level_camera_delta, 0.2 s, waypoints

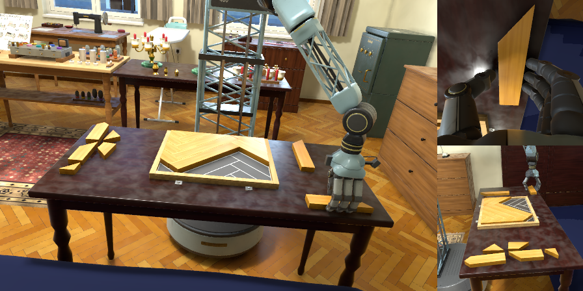R 427 584 879, -1 100 0, -1 0 -100, 59, tips 0 -42 176, 30 40 178, 0 40 178, -30 39 178. Camera 612, 4 43 90, 100 -8 0

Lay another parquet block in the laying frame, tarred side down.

R500505500500502500492t500504500i500495500m500495500r500495500
